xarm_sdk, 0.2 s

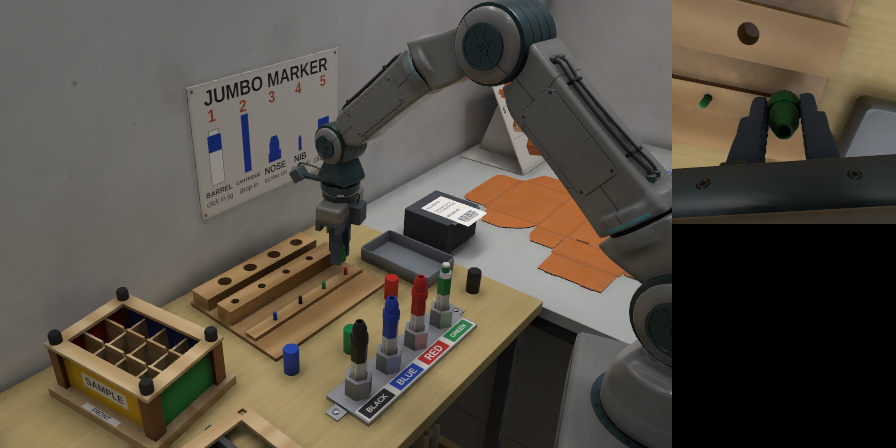R 594 -217 44, 0 0 -100, 0 -100 0, 23. Camera 204 667 652, 36 -79 -49, -91 -41 0
arm.set_servo_cartesian([593.6, -216.6, 43.6, 180.0, -0.2, -0.1])
arm.set_gripper_position(181)

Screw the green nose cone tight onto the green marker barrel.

arm.set_servo_cartesian([561.0, -207.1, 73.9, 180.0, -0.2, 28.0])
arm.set_gripper_position(2)
